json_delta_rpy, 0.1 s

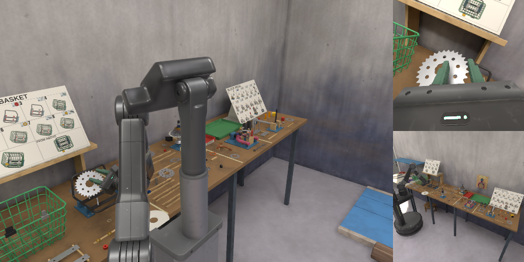R 569 -198 165, 97 25 -2, 23 -87 43, 38. Base. Camera -473 342 812, 60 -70 -38, -76 -65 -1

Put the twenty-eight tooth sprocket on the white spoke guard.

{"arm": {"position": {"x": -23.9, "y": -12.6, "z": -6.8}, "rotation": {"roll": 0.0, "pitch": 4.1, "yaw": 3.2}, "grip": 0.27}}
